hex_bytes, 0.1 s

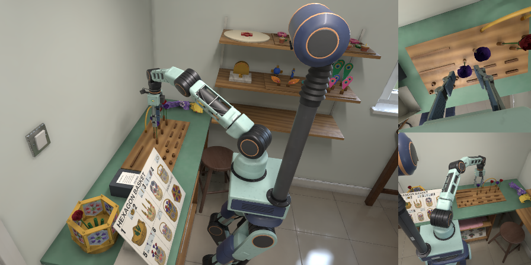R -206 794 1293, 0 100 0, 15 0 99, 56. Base. Camera 970, 3 55 83, 100 -6 0

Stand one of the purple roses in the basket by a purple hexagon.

7FE80A8218008008009FC800800800
